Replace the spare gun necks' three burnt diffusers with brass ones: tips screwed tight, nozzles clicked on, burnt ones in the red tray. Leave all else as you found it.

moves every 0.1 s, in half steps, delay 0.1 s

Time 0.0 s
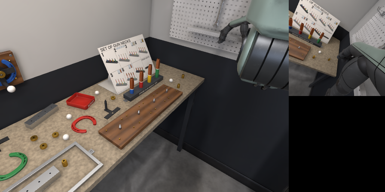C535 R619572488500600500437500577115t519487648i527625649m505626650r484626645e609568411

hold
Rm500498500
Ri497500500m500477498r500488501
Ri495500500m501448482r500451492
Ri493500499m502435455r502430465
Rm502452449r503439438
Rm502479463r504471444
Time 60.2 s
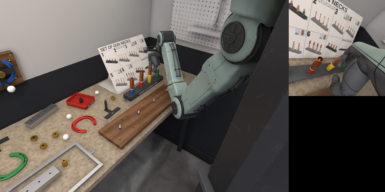C535 R522621501499600500481500598013t522534629i523579630m508552589r486549580e550614405

R584526559501512498500
R583530563501512498500
R580534566502512499500
R578536569502510499500
R578536569502510499500
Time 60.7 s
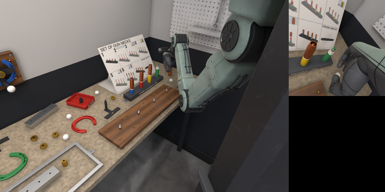C535 R545630519500600499492501600013t522534629i523579630m508552589r486549580e558610413

R578536569502512499500
R578538569502512499500
R578538569502510499500
R576536568504510499500
R573534564504510499500
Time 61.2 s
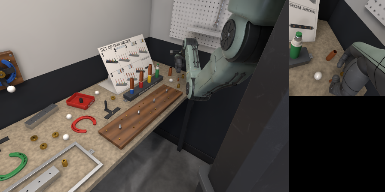C535 R567640538499600499502501600013t522534629i523579630m508552589r486549580e567601424

R562530557502510499500
R549526548502508499500
R535522534503506497500
R521516523
R510508512502502499500
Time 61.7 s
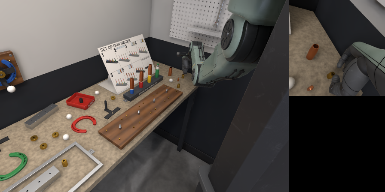C535 R580647549500600499508501600013t522534629i523579630m508552589r486549580e572591434

hold
hold
hold
hold
R498514499
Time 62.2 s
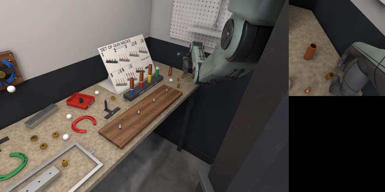C535 R580647550500600500509500600013t522534629i523579630m508552589r486549580e572590434

R499530498
R499540498
R500538500
R500530500
R500520500
